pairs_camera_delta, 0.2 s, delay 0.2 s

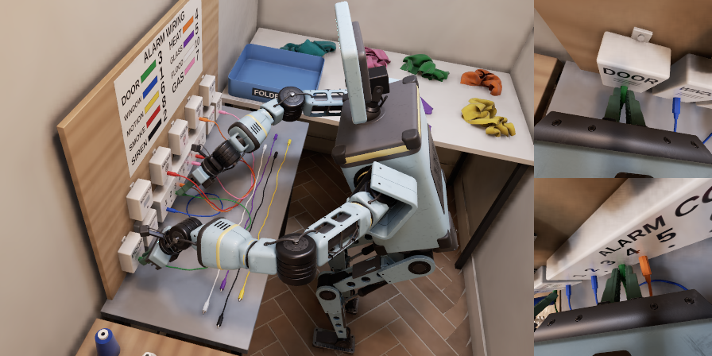R -289 45 1520, -76 59 28, 16 -24 96, 11. L -353 233 1304, -69 42 59, 22 -65 72, 11. Base. Camera 1975, 9 -72 -69

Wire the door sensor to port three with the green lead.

R: position x=+0 y=-1 z=+1 rotation rx=+0.0 ry=-0.3 rz=+0.2 grip=+12 | L: position x=+0 y=+0 z=+1 rotation rx=+0.0 ry=+0.0 rz=+0.7 grip=+12 | base forward=+0 left=+0 turn_left=+0.0
